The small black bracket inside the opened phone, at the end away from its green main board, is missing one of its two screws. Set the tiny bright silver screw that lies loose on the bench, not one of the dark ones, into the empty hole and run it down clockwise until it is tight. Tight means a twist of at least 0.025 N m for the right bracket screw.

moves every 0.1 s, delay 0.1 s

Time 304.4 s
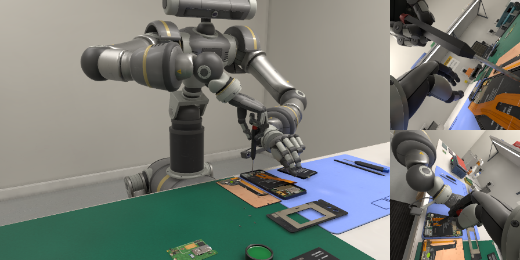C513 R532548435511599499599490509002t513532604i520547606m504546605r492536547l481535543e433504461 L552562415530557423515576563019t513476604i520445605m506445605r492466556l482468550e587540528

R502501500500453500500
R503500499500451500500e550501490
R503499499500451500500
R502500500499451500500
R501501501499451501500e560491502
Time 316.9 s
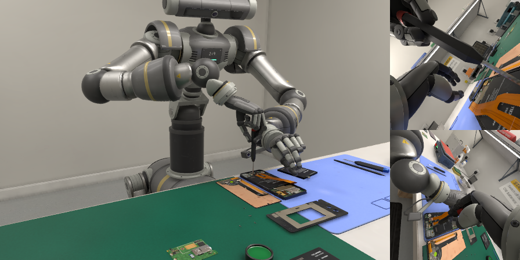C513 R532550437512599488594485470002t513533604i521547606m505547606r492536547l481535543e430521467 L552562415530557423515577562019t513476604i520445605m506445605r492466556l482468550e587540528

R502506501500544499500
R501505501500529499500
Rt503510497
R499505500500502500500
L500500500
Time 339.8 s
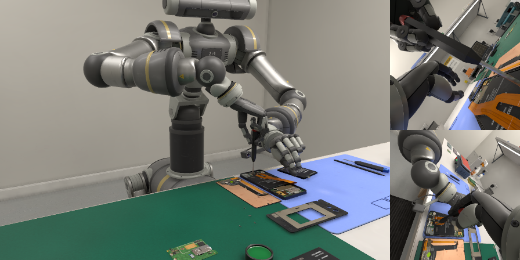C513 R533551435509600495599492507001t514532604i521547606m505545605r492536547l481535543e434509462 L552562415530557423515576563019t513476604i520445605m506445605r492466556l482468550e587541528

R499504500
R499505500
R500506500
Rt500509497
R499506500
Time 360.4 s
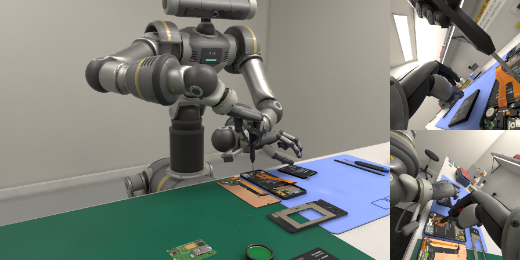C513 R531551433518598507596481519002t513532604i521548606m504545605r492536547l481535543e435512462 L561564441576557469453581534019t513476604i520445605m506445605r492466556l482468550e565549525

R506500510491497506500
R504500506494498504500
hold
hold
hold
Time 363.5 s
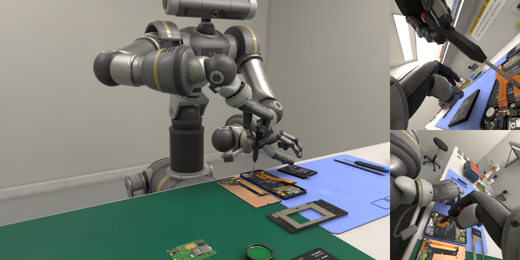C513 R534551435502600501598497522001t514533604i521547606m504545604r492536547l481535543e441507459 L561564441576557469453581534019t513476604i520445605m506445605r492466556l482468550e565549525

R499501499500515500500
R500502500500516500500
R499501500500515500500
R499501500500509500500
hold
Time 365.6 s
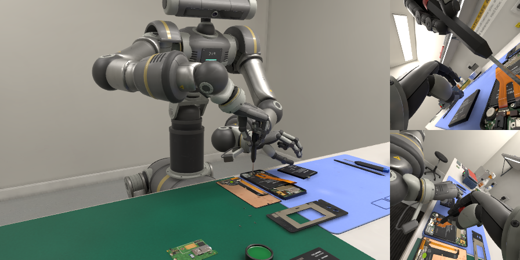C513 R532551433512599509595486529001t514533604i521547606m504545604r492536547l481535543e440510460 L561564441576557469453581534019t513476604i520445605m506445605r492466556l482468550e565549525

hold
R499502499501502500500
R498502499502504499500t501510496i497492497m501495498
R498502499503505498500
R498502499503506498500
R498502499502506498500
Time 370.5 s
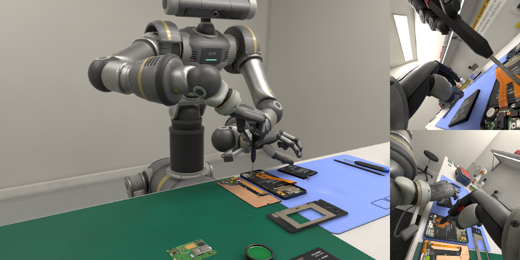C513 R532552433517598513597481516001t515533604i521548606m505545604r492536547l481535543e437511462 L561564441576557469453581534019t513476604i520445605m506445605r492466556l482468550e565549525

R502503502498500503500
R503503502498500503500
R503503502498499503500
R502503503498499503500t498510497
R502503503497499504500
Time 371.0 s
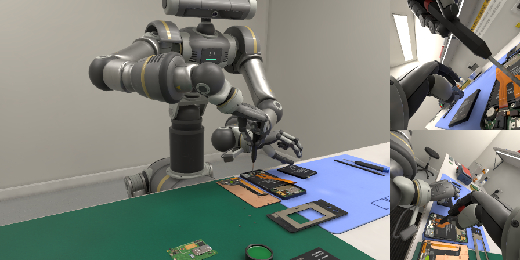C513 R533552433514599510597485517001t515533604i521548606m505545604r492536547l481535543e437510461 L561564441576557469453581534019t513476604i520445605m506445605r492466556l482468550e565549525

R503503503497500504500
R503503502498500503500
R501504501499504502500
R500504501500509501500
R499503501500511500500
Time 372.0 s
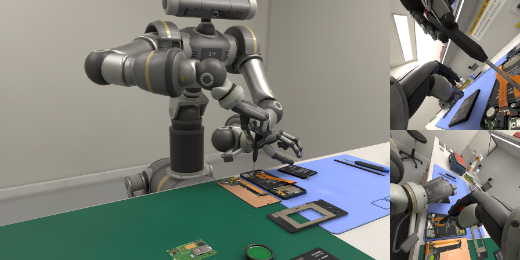C513 R534552434510599503599490495002t514533604i521548606m505546605r492536547l481535543e434507461 L561564441576557469453581534019t513476604i520445605m506445605r492466556l482468550e565549525

R499504501500511501500
R499504501500511501500
R499503500500507500500
hold
hold
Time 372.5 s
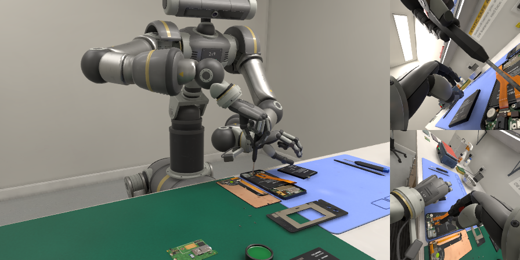C513 R533551434510599502597490477002t514533604i521548606m505546605r492536547l481535543e432506462 L561564441576557469453581534019t513476604i520445605m506445605r492466556l482468550e565549525

hold
hold
R498503499501500499500
R497503498503500497500
R496503497503500497500
R496503497503500497500
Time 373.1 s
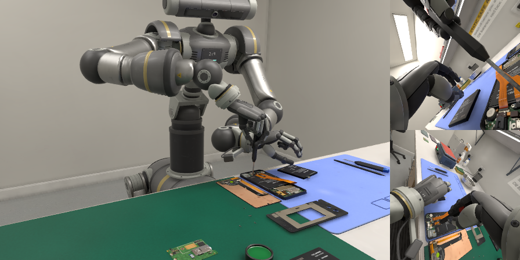C513 R533552434513599503596489476002t514533604i521548606m505546605r492536547l481535543e431506462 L561564441576557469453581534019t513476604i520445605m506445605r492466556l482468550e565549525

R496503498503501496500
R496502498503501496500
R496502498503500496500
R497502498502499496500
R498502498501494497500
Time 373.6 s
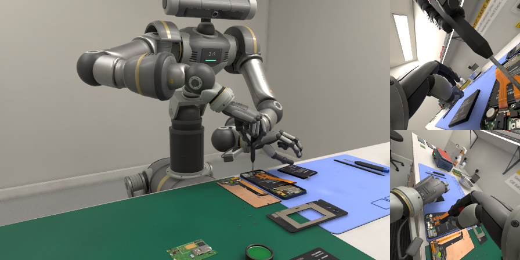C513 R531552433519598508595483475002t514533604i521548606m505546605r492536547l481535543e428508464 L561564441576557469453581534019t513476604i520445605m506445605r492466556l482468550e565549525

R499502499500489498500
R500502499499486498500
R500501500499487498500
R500501500500492498500
R500501500500497499500
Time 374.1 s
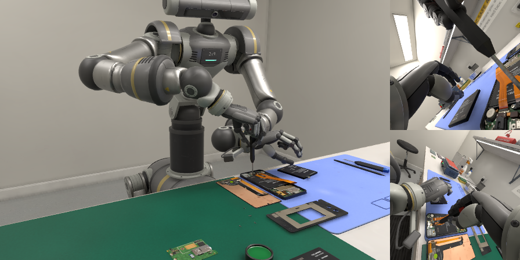C513 R530552432522597512597479492002t514533604i521548606m505546605r492536547l481535543e430511464 L561564441576557469453581534019t513476604i520445605m506445605r492466556l482468550e565549525

hold
hold
hold
R501502499500496500500
R501502499499494500500e505499498
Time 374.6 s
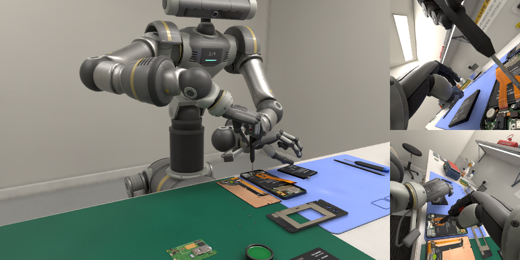C513 R530552432523597512597478495002t514533604i521548606m505546605r492536547l481535543e430511464 L561564441576557469453581534019t513476604i520445605m506445605r492466556l482468550e565549525

R501501500500500500500t500510496i498492497
R499501500501507501500
R499501499500500500500
R500501499499491499500
R501501499500496499500
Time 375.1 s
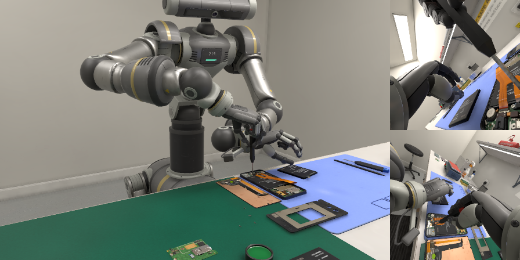C513 R530552432522597513597478498002t514533604i521548606m505546605r492536547l481535543e431511463 L561564441576557469453581534019t513476604i520445605m506445605r492466556l482468550e565549525

R500501500501505501500
R500501500500503501500
R500501500499497500500
R500501500500496499500
R500501500500498499500
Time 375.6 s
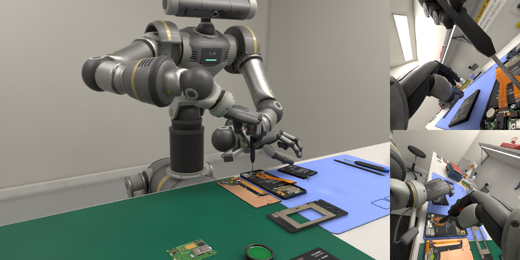C513 R531552431522597513597478501002t514533604i521548606m505546605r492536547l481535543e432511463 L561564441576557469453581534019t513476604i520445605m506445605r492466556l482468550e565549525

hold
hold
Rt501510497
hold
hold
R500500500
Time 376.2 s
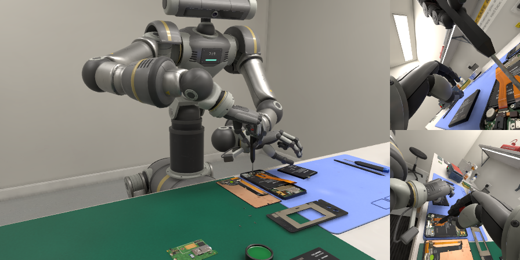C513 R531552432523597513597477501002t514533604i521548606m506546605r492536547l481535543e432512463 L561564441576557469453581534019t513476604i520445605m506445605r492466556l482468550e565549525

R500499500
hold
R500500499
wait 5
Rt501510496m499494497
hold
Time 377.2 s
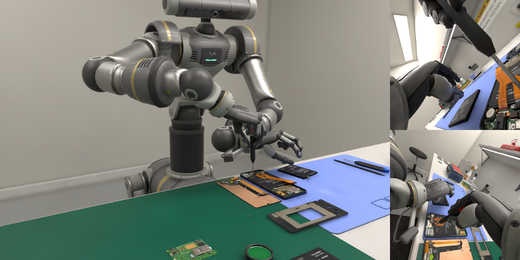C513 R531552431523597513597477501002t514533604i521548606m506546605r492536547l481535543e432512463 L561564441576557469453581534019t513476604i520445605m506445605r492466556l482468550e565549525

R499500500
hold
hold
hold
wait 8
R500499501500499501500
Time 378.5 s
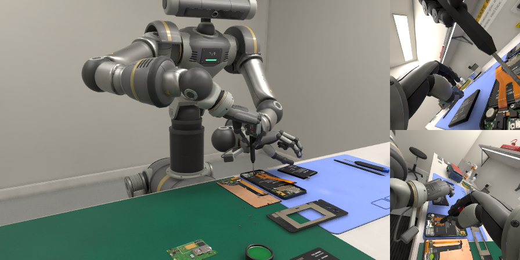C513 R530552431523597513597477501001t515533604i521548606m505545604r492536547l481535543e432512463 L561564441576557469453581534019t513476604i520445605m506445605r492466556l482468550e565549525

R502498503497497502500
R504498505494495504500
R504498507492494505500
R504499507492494505500t499510496m500496498
R504499508493494505500e504492497
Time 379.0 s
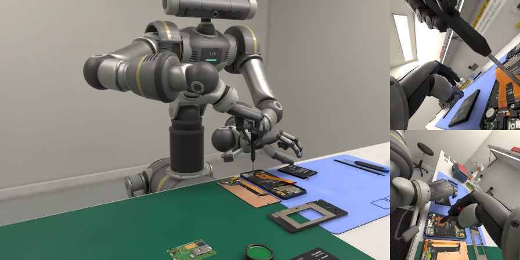C513 R531551433516599506598484510001t515533604i521548606m505545604r492536547l481535543e433510462 L561564441576557469453581534019t513476604i520445605m506445605r492466556l482468550e565549525

R504500507493495504500e504492497
R502500504495497502500
hold
hold
hold
hold
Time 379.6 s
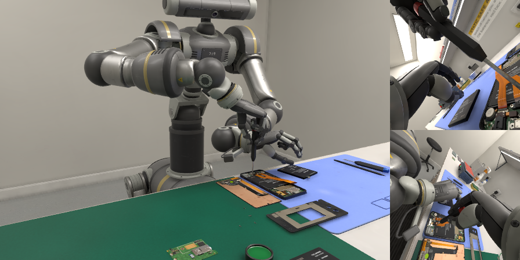C513 R533551435511599498598489517001t514533604i521548606m505545605r492536547l481535543e435507461 L561564441576557469453581534019t513476604i520445605m506445605r492466556l482468550e565549525

R500500500
hold
hold
R501500500
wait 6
R499501500
hold
hold
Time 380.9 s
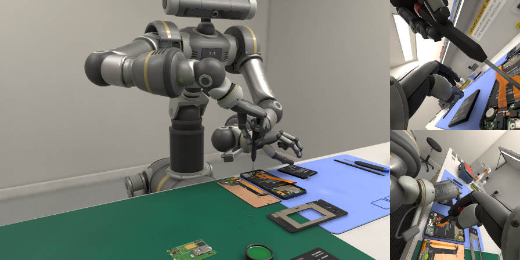C513 R533551435511599498598489517001t514533604i521548606m505545605r492536547l481535543e435508461 L561564441576557469453581534019t513476604i520445605m506445605r492466556l482468550e565549525

hold
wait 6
R500501500500504500500
R500501500500507500500
R500501500500497500500
R501501500500487500500
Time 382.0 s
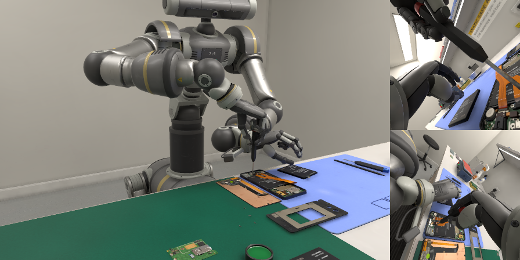C513 R533551435511599498599489514001t514533604i521548606m505545605r492536547l481535543e434507462 L561564441576557469453581534019t513476604i520445605m506445605r492466556l482468550e565549525

R501501500500497500500
R500501500500510500500
R499501501500502500500
R500502500500490500500
R501502499500498500500
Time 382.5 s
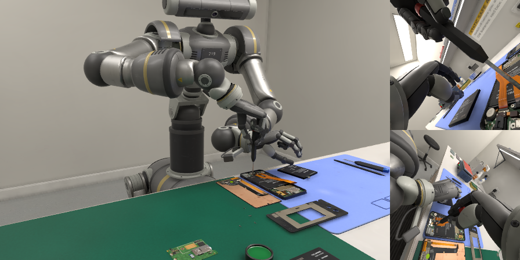C513 R533551436511599498598489516001t514533604i521548606m505545605r492536547l481535543e434508461 L561564441576557469453581534019t513476604i520445605m506445605r492466556l482468550e565549525

R499502500500511500500e493494501
R499502501500507500500
R500502500500497500500
R501502499500495501500
hold
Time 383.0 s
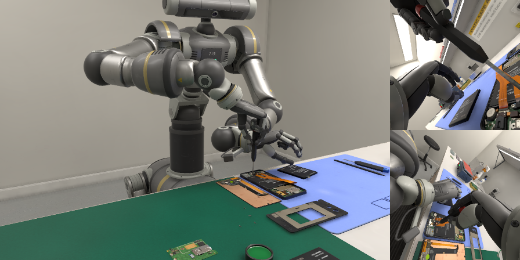C513 R533552435511599498598489516001t514533604i521548606m505545604r492536547l481535543e434507461 L561564441576557469453581534019t513476604i520445605m506445605r492466556l482468550e565549525

hold
hold
hold
R499502500500506500500
R499502500500509500500
R499502500500497500500
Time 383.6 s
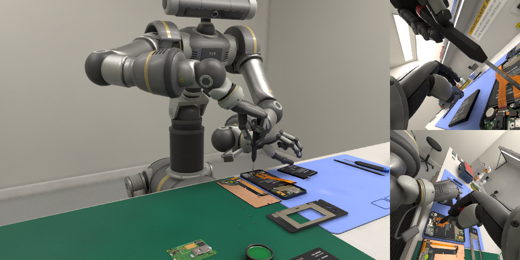C513 R533552435511599498598490515001t514533604i521548606m505546604r492536547l481535543e434507461 L561564441576557469453581534019t513476604i520445605m506445605r492466556l482468550e565549525

R500502499500485501500
R501502499501496500500
R500502500500512500500
R499502501500503500500
R500502500500487500500e508500497
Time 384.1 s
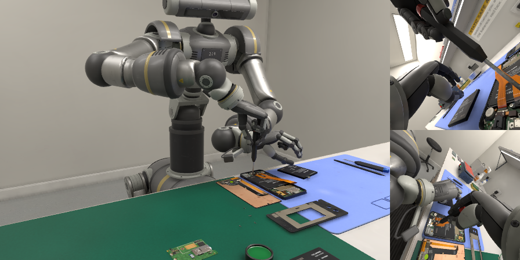C513 R533552435511599499598489517001t514533604i521547606m504546604r492536547l481535543e434507461 L561564441576557469453581534019t513476604i520445605m506445605r492466556l482468550e565549525

R501502499500492500500
R500501500500504500500
R499501501500506500500
R500502500500503500500
hold
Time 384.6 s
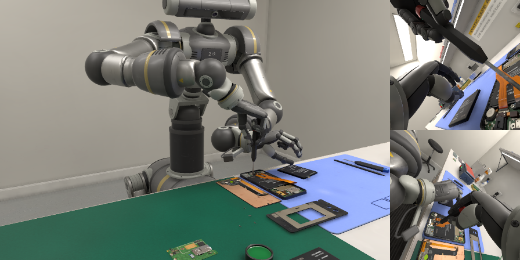C513 R533551435511599498598489519001t514533604i521547606m504546605r492536547l481535543e435507461 L561564441576557469453581534019t513476604i520445605m506445605r492466556l482468550e565549525

hold
hold
R499502499500508501500
R499502499500512501500
R500502500500499500500
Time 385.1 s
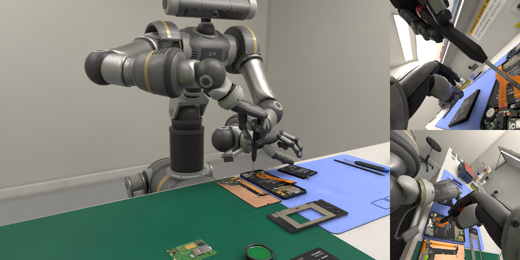C513 R533552435511599498598490514001t514533604i521547606m504546605r492536547l481535543e434507461 L561564441576557469453581534019t513476604i520445605m506445605r492466556l482468550e565549525

R501502499500486500500
R501502499500496500500
R499502500500512500500t501509497i497491497m500495498
R498502501500503500500e498496500
R500502500500487500500
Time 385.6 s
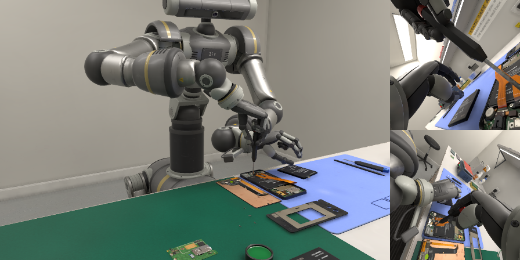C513 R533551435511599498599490511001t514533604i521547606m504546605r492536547l481535543e434507461 L561564441576557469453581534019t513476604i520445605m506445605r492466556l482468550e565549525

R502502499500491500500
R500501500500504500500
hold
R500502500500503500500
hold
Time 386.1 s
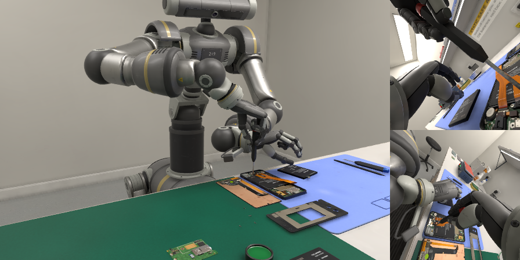C513 R533551435511599498598489516001t514532604i521547606m504545604r492536547l481535543e435506461 L561564441576557469453581534019t513476604i520445605m506445605r492466556l482468550e565549525

hold
hold
R499502501500505500500
R499502501500507500500
R499502500500495501500
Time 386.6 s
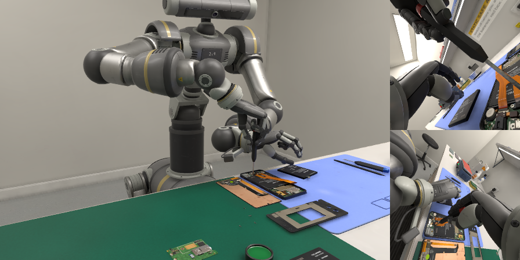C513 R533551435511599497599489511001t514532604i521547606m504545604r492536547l481535543e434506461 L561564441576557469453581534019t513476604i520445605m506445605r492466556l482468550e565549525

R500502499500484501500
R501502500501497500500
R500502501500512500500e493494502
R499502501500503500500t499510497
R500502500500487500500
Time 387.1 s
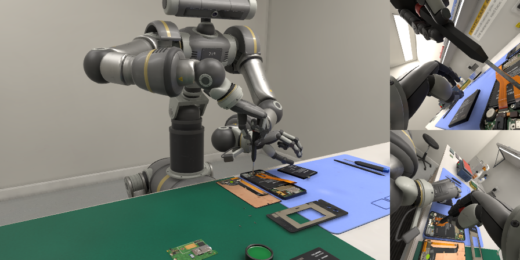C513 R533551436511599498599490512001t514532604i521547606m504545604r492536547l481535543e434506461 L561564441576557469453581534019t513476604i520445605m506445605r492466556l482468550e565549525

R501502499500491500500
R500502500500504500500
hold
R500502500500503500500
R500502499
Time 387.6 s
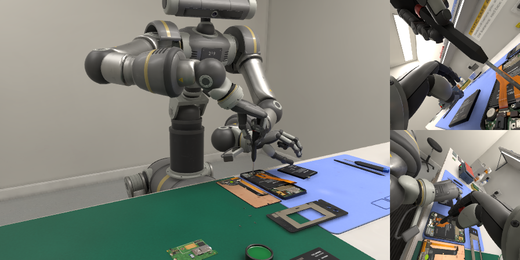C513 R533551436511599498598489518001t514532604i521547606m504545604r492536547l481535543e435506461 L561564441576557469453581534019t513476604i520445605m506445605r492466556l482468550e565549525

hold
hold
hold
R499502500500504500500
R498502501500505500500
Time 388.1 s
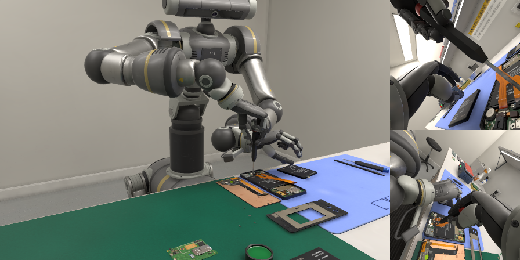C513 R533551435511599498598489516001t514532604i521547606m504545604r492536547l481535543e435506461 L561564441576557469453581534019t513476604i520445605m506445605r492466556l482468550e565549525

R498502500500494501500
R500502499500484501500
R501502500500496500500t498511496i498492497m501497498e503498498
R500502501500513500500
R499502501500509500500
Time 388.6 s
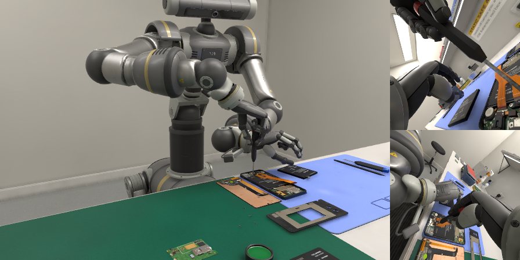C513 R533551435511599498597490520001t514532604i521548606m505545604r492536547l481535543e436506461 L561564441576557469453581534019t513476604i520445605m506445605r492466556l482468550e565549525

R500502500501496500500
R500502500501493500500
R500502500500497500500
hold
hold
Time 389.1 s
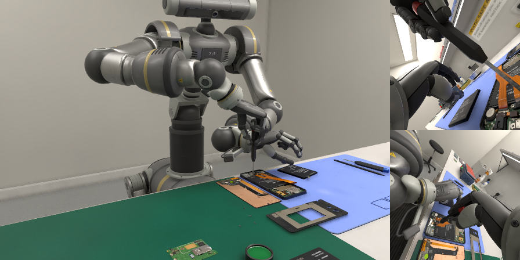C513 R532551436511599499597489521002t514533604i521548606m505546604r492536547l481535543e435506461 L561564441576557469453581534019t513476604i520445605m506445605r492466556l482468550e565549525

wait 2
R499502500
R498502500500500499500
R497502501499500498500
R497502502499500497500
R497502502499500497500
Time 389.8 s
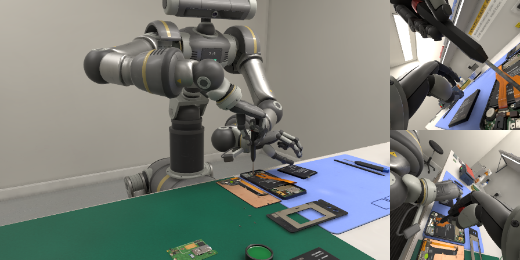C513 R532551436513599498597488521002t514533604i521548606m505546604r492536547l481535543e434506461 L561564441576557469453581534019t513476604i520445605m506445605r492466556l482468550e565549525

R497502501498500497500
R497502501498501497500
R498502501499504498500
R499502501500508499500
R500502501500510500500
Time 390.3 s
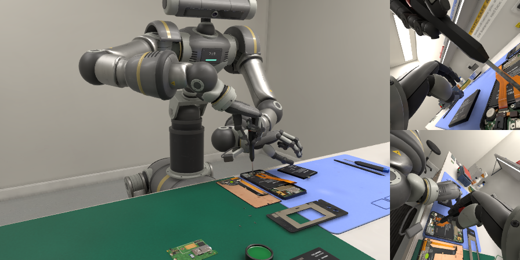C513 R531552436518598495597483519002t514533604i521548606m505546604r492536547l481535543e430507463 L561564441576557469453581534019t513476604i520445605m506445605r492466556l482468550e565549525

R500502501501510501500
R501502501501510500500
R501502501500510500500
R500502501500510500500e496494501
R500502501500510500500
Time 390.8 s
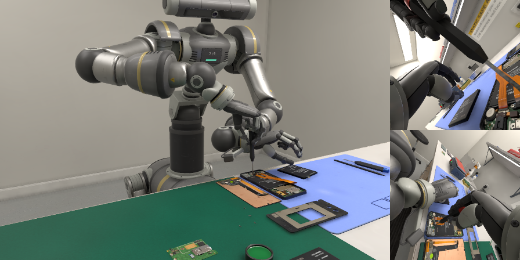C513 R531552437517598492599483501002t514533604i521548606m505546604r492536547l481535543e428505464 L561564441576557469453581534019t513476604i520445605m506445605r492466556l482468550e565549525

hold
Rt500510496m500496499
hold
hold
hold
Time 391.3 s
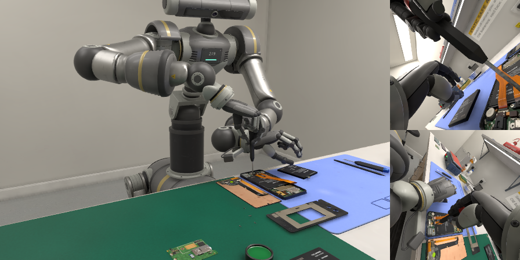C513 R531552437516598490598483492002t514533604i521548606m505546605r492536547l481535543e427504464 L561564441576557469453581534019t513476604i520445605m506445605r492466556l482468550e565549525

R498502501500501498500
R495503501500501496500
R494503501499500495500
R495503500499499496500
R497503500499494498500
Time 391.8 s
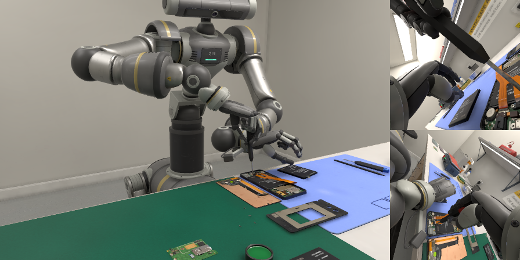C513 R530552437521597489597478492002t514532604i521548606m505545605r492536547l481535543e424505465 L561564441576557469453581534019t513476604i520445605m506445605r492466556l482468550e565549525

R499502499499489500500
R500502499499486501500
R500502500498486501500
R500502500498488501500
R500502500499491501500
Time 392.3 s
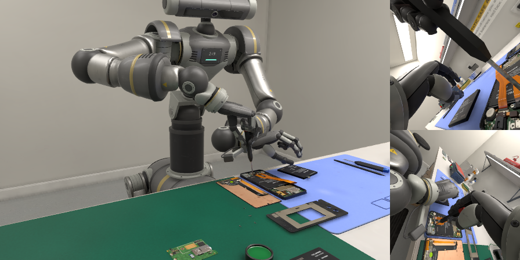C513 R529552437524597491597477511002t514532604i521548606m505545605r492536547l481535543e425506465 L561564441576557469453581534019t513476604i520445605m506445605r492466556l482468550e565549525

R500502500500501500500
R500502500501509500500
R500502500501502500500
R501502500499492501500e505500497
R501502499500495501500
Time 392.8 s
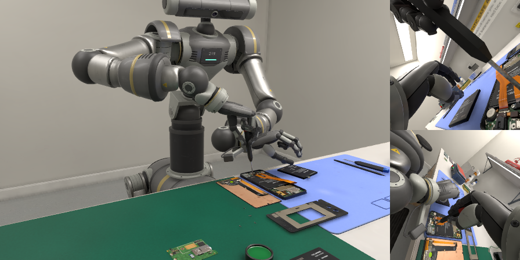C513 R529552437524597491597477513002t514532604i521548606m505545605r492536547l481535543e425507465 L561564441576557469453581534019t513476604i520445605m506445605r492466556l482468550e565549525

R500502500501503500500
R499502501501505499500
hold
hold
R500502500500500501500
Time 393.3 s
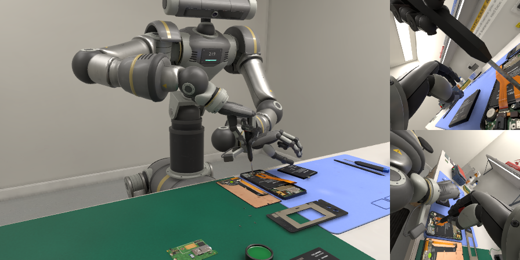C513 R529552437525597491596477513002t514532604i521548606m505545605r492536547l481535543e425506465 L561564441576557469453581534019t513476604i520445605m506445605r492466556l482468550e565549525

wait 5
R500501500
hold
hold
R500501499
hold
hold
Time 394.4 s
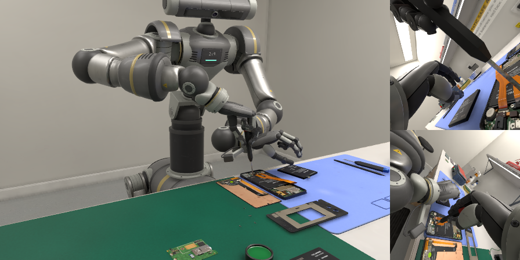C513 R529552437524597491596477513002t514532604i521548606m505546605r492536547l481535543e425506465 L561564441576557469453581534019t513476604i520445605m506445605r492466556l482468550e565549525

hold
hold
Ri498492497m500495497
hold
hold
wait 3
